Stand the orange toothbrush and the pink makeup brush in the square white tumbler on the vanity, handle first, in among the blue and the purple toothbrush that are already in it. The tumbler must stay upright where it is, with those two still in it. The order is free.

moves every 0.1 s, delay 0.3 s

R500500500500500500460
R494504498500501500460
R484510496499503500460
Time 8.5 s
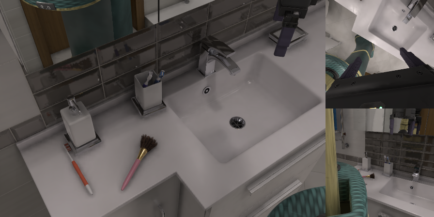C550 R556613394500600500519500598110e568525322

R472518494498506500460
R463524493497510500466
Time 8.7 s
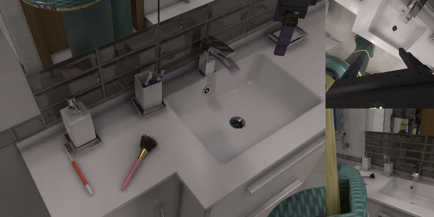C550 R555614393500600500519500598083e567525322

R458527491497512500500
R456527490498511501500
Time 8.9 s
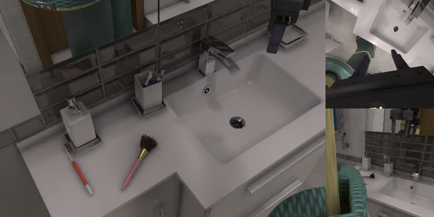C550 R549617392500600499524501597043e566525324

R457527488499510501500
R458526487499510501500
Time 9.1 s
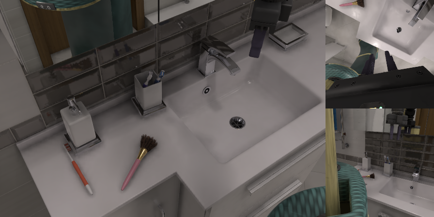C550 R543622391500600497530503595030e564526326

R458526487500509501500
R458526486500508501500
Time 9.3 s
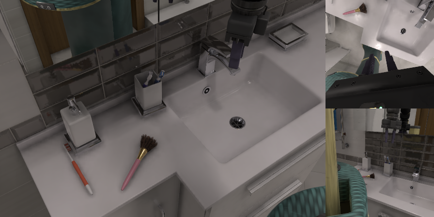C550 R533628389499600496538504592030e560528329

R458526485500508501500
R458526484501508501500
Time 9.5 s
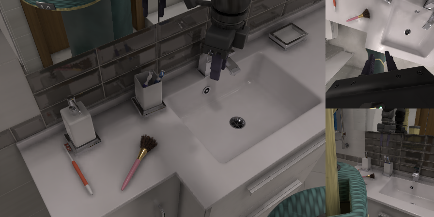C550 R523634386498600495545505589030e556529332

R458526484501508501500
R459526483501507501500
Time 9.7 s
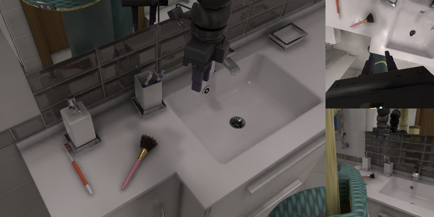C550 R514640382497600495550505586030e551531334

R459526483502507501500
R459526483502507501500
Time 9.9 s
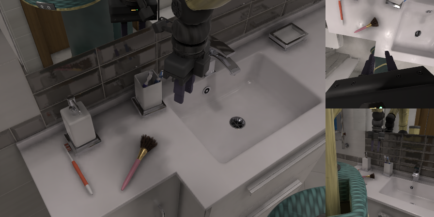C550 R502647378497600496557505582030e541535337

R459526484502507502500
R459527485503507502500
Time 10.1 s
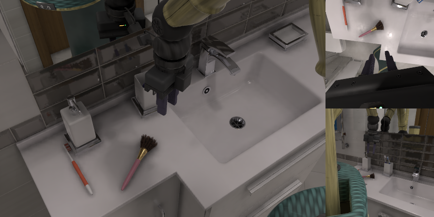C550 R493653374496600498561504579030e534538337

R460528486504507502500
R459528486504506502500
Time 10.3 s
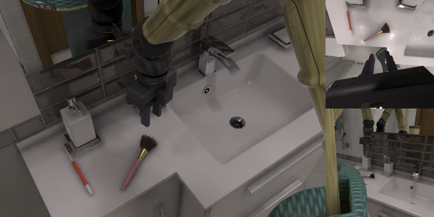C550 R484659371495600499565504576030e527542337

R458528489504507503500
R458528492505507503500
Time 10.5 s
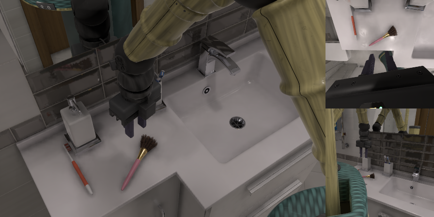C550 R477664368494600502568503573030e522544336

R459529495506507503500
R458530498507507504500
